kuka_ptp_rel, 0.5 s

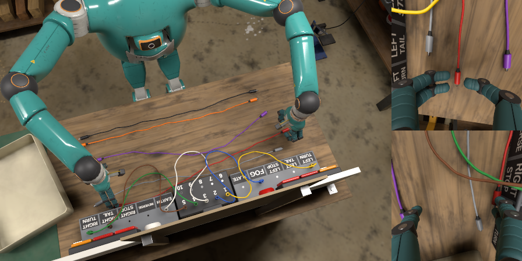R joints 117 63 -107 74 -69 70 -150, 608 -285 24, 2 0 -100, 100 0 2, 126, tips 0 -75 145, 12 77 146, -12 75 146. L joints 118 70 -115 65 -61 71 -161, 601 406 32, 0 0 -100, -99 -14 0, 22, tips 0 20 130, 12 -19 131, -12 -19 131. Torso joints 418. Base. Camera 884 -59 1110, -33 12 -94, 30 95 1

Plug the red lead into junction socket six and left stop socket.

R: PTP_REL {A1 0.73, A2 1.63, A3 -0.04, A4 3.12, A5 -0.66, A6 -0.06, A7 1.58}
R: SET_index({index_x 0.0, index_y -1.1, index_z -0.2})
R: SET_middle({middle_x 0.0, middle_y -1.2, middle_z 0.0})
